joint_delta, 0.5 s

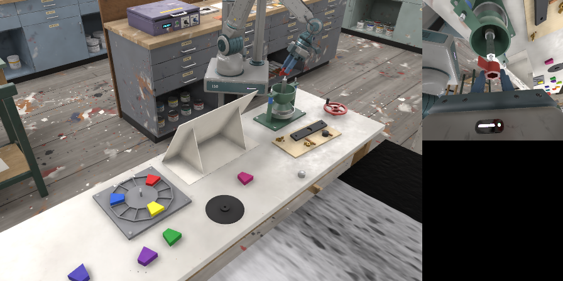R joints -44 18 21 111 -28 78 -32, 309 288 269, 18 -48 -86, 94 34 1, 32. Torso joints 541. Base. Camera 1891 158 952, -81 -12 -58, -14 99 0

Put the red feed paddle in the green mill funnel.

R495522498515490471523490 B500500500
